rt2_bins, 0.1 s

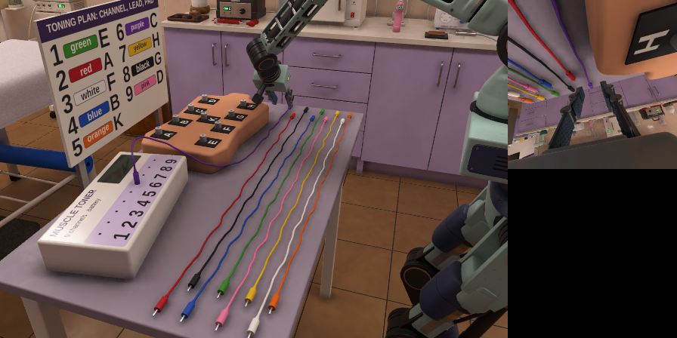R 637 -265 57, 8 -71 -70, 99 10 0, 40. Base. Camera 133 965 549, 38 -78 -49, -90 -44 -1

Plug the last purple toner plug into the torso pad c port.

0 128 119 125 128 128 128 220 128 128 128
